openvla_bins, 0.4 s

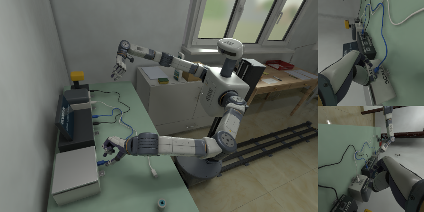R -289 -186 1009, -63 77 3, 61 52 -60, 17, tips 15 24 124, 15 69 125, 7 43 74, -10 40 66, -21 40 59. L -211 214 634, -70 70 13, 44 57 -70, 17, tips 16 -25 124, 15 -69 125, 6 -44 72, -10 -41 64, -22 -39 58. Base. Camera 638, 11 -81 -58

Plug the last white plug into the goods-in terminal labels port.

128 128 128 128 128 128 46 128 128 128 128 128 128 128 128 128 128 128 128 128 128 128 157 121 127 133 83 95 43 128 128 128 128 128 128 128 129 128 128 128 128 128 128 128 128 128 128
